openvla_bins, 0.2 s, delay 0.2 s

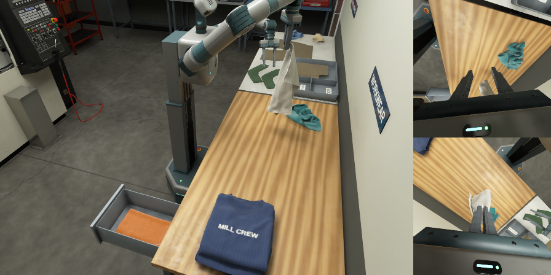R 413 -473 1421, 2 77 63, -21 -61 76, 6. L 431 -499 1889, 3 98 20, 100 -3 0, 56. Base. Camera 1941, -2 -77 -63

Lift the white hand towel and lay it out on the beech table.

130 128 128 128 145 143 9 128 128 114 117 128 128 111 128 128 128
